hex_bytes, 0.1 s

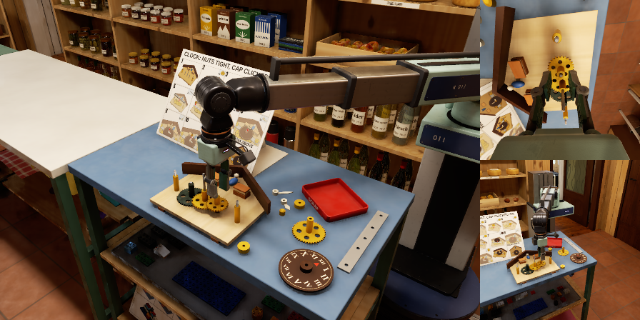R -49 527 727, 0 100 0, -66 0 -75, 28. Base. Camera 621, 0 53 85, 100 0 0

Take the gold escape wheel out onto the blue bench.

7FD7FD851800800800B5A800800800
